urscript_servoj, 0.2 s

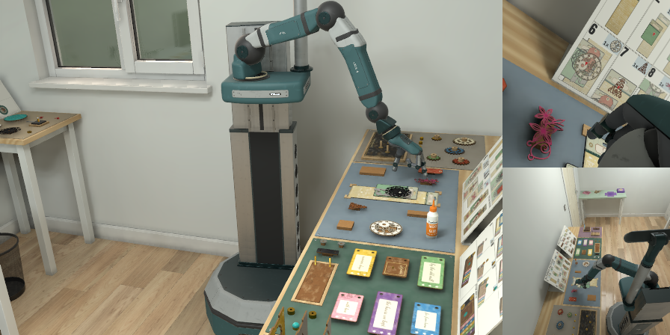R joints -71 63 95 -15 7, 236 581 59, -6 4 -100, 40 91 1, 66, tips 15 -9 124, 15 100 126, 6 43 75. Torso joints 776. Base. Camera 2049 464 807, -90 -22 -37, -21 97 -6
servoj([-1.2457, 1.0973, 1.6525, -0.2684, 0.1151])
rq_move(80)
set_thumb([0.015, -0.009, 0.124])
set_index([0.015, 0.100, 0.126])
set_middle([0.006, 0.043, 0.075])
set_torso([0.776])
set_base([0.000, 0.000, 0.0000])

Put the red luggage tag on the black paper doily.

servoj([-1.3324, 1.1092, 1.5873, -0.2157, 0.0830])
rq_move(76)
set_index([0.015, 0.103, 0.124])
set_base([0.000, 0.000, 0.0004])
